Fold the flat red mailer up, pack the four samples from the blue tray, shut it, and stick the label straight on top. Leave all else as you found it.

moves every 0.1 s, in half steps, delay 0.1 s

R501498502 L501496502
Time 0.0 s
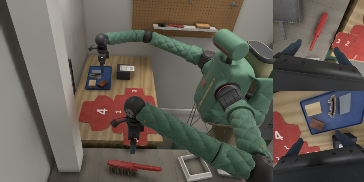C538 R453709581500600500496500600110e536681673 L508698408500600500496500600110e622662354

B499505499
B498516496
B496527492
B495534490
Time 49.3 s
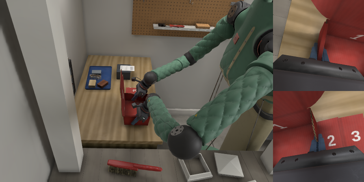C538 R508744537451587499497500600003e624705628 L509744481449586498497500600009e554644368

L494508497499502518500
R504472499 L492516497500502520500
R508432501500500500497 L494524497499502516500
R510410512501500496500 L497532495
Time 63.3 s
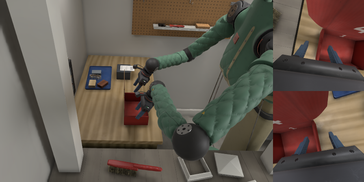C538 R511721544454589498496500600078e621699635 L515719476454589499497500600065e556631358

R486498605 L506452408499500518500e564468422
R463500593501500496500 L504472442500500512500e540480454
R438500576501500494500 L501490480
R414502552499500492500
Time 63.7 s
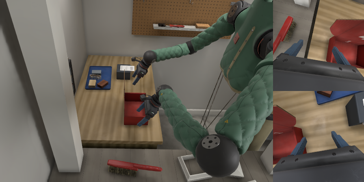C538 R507720565455589498496500600085e626689649 L516710458444583499497499600100e569624342

R401500531499500492500
R398498517501500492500
R401496509501502492500e411490454
R399494509501502492500
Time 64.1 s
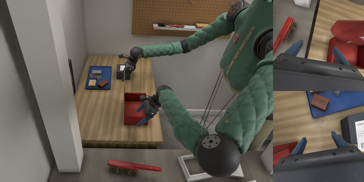C538 R489721573460592498496500600085e612687645 L516710458444583499497500600100e569624342

R399496511501500492500
R401498509501500492500
R399498511501500492500
R396498512499500492500
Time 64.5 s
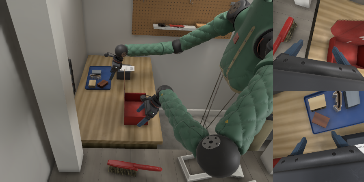C538 R464721576467594499497500600085e594684635 L516710458443582499497500600100e569624342

R399498511499500494500
R401504509501500494500
R409516510501500492500
R436546507
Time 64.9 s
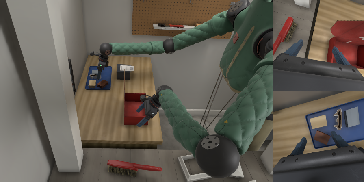C538 R441722578473596499496500600085e576677622 L516710458444583499497500600100e569624342

R467572504
R491556503
hold
hold
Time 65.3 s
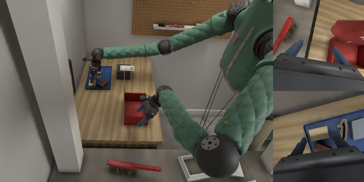C538 R432734579476597499496500600085e568676613 L516710458444583499497500600100e569624342

R504498501
hold
hold
hold
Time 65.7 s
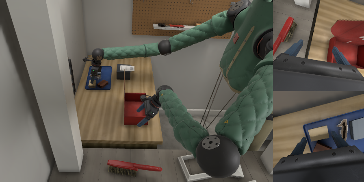C538 R432734579475597499496500600085e569676613 L516710458443582499497500600100e569624341

R502500502 L500498500
hold
hold
R502496500 L504498503
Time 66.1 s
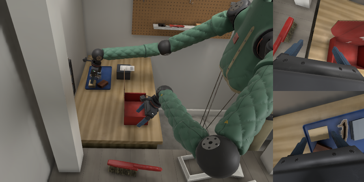C538 R432734579475597499496500600085e569676612 L516710458443582499497500600100e569624341

hold
R502510500
R500534502
R500548502
R502544502e482498473
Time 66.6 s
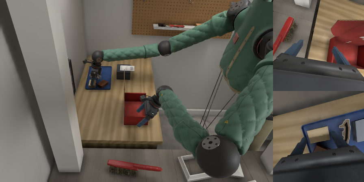C538 R431738579475597499496500600085e568677611 L516710458443582499497500600100e569624342

R504530503
R502512502
hold
hold
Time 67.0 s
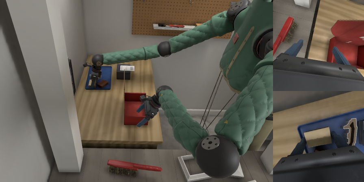C538 R431745579475597499496500600085e568677609 L516710458443582499497500600100e569624342

R504496503500500500483
hold
hold
hold
hold
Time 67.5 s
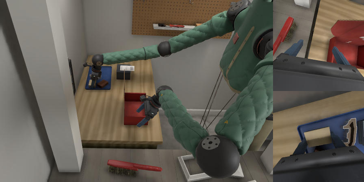C538 R431745579475597499496500600074e568677609 L516710458443582499497500600100e569624341

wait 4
R504494503
hold
hold
hold
R502450500
R504404501
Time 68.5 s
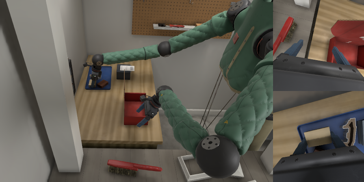C538 R431745579476597499496500600074e568677610 L516710458443582499497500600100e569624341

R516388501
R537398496
R568430496
R595464492e549520547
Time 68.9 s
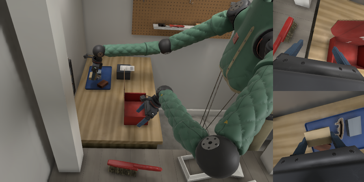C538 R435725579475597500496499600074e570675617 L516710458443582499497499600100e569624341

R612490489e562528549
R612498489
R614502489
R614502489
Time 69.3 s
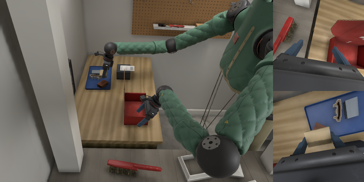C538 R456720577475597500496499600074e585680630 L516710458443582499497500600100e569624341

R614502487
R616502488
R614502487
R614502485e561508533
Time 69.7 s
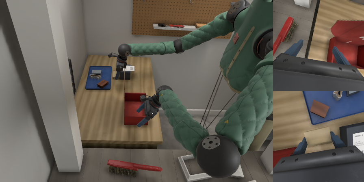C538 R480720574475597500496500600074e601685640 L516710458443582499497500600100e569624342

R610502477
R602500463
R580500437
R554500414
